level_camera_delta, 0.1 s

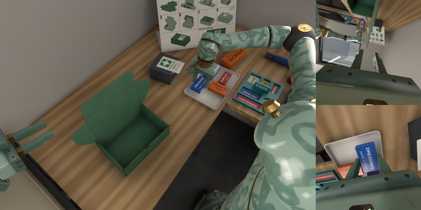R 177 676 589, 0 100 0, -79 0 61, 49. L -301 443 231, 67 24 70, -73 1 69, 30. Base. Camera 724, -2 82 57, 100 2 0

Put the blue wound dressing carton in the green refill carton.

R486457486500501500495 L500500500 B500500500
